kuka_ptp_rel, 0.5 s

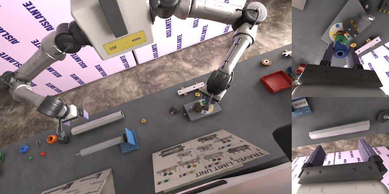R joints 5 76 -12 138 -104 96 -131, 316 -371 223, 0 0 -100, 0 -100 0, 94. L joints 56 64 -76 118 69 -82 -4, 417 319 135, 1 0 -100, -84 -54 -1, 39. Torso joints 446. Base. Camera 659 24 851, -46 -3 -89, 28 94 -18

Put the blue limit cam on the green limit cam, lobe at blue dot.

L: PTP_REL {A1 -0.59, A2 -0.36, A3 -0.25, A4 -0.68, A5 -0.41, A6 0.58, A7 -0.72}
L: GRIP(1.4)
